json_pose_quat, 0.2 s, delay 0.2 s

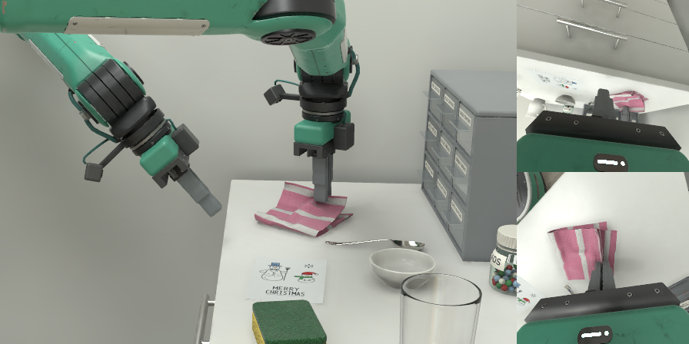R 741 -225 41, 6 0 -100, 95 31 6, 2. L 538 -196 57, 48 -43 -76, 67 74 0, 0. Camera -222 -1051 440, 68 68 -28, 71 -70 2
{"right": {"position": [0.741, -0.225, 0.041], "rotation": [0.023, 0.589, 0.808, 0.020], "gripper": 0.002}, "left": {"position": [0.538, -0.196, 0.057], "rotation": [0.323, 0.336, 0.876, -0.123], "gripper": 0.000}}

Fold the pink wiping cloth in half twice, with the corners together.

{"right": {"position": [0.738, -0.226, 0.050], "rotation": [0.017, 0.589, 0.808, 0.015], "gripper": 0.000}}
